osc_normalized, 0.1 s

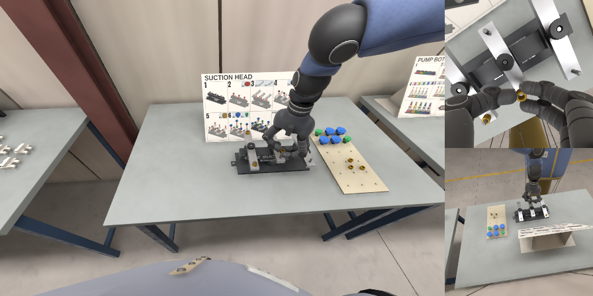R 526 -139 134, 0 -1 -100, -37 -93 1, 4, tips 0 -14 158, 15 12 160, -15 12 160. Base. Camera 132 7 577, 65 11 -75, 16 -99 0

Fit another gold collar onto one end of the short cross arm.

[0.000, 0.000, -0.012, 0.000, 0.000, 0.000, 1.00, 0.000, 0.000, 0.000, 0.000, 0.000, 0.000, 0.000, 0.000, 0.000, 0.000, 0.000, 0.000]
